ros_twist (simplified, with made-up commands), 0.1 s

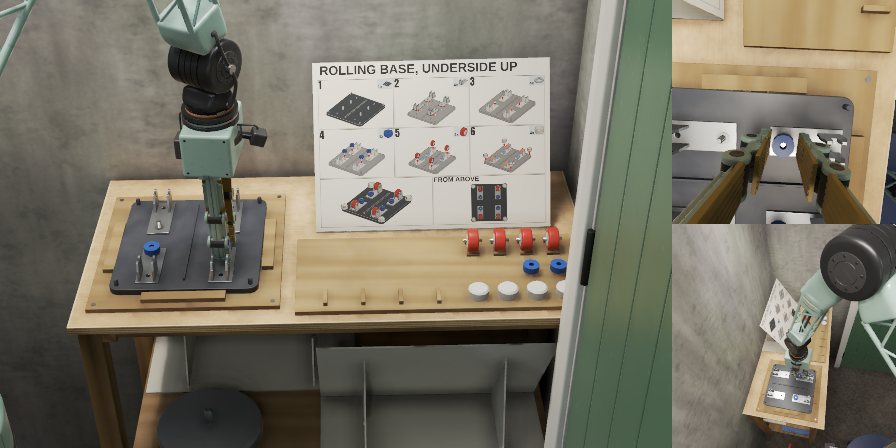R 574 -354 55, 0 0 -100, -100 9 0, 35. Base. Camera -916 -568 1145, 81 1 -58, 0 -100 -2

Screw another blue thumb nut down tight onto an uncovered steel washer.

twist: {linear: {x: 0.000, y: 0.000, z: 0.000}, angular: {x: 0.00, y: 0.00, z: 1.51}}
gripper: {position: 0.035}
cmd_vel: {linear: {x: 0.000, y: 0.000}, angular: {z: 0.00}}
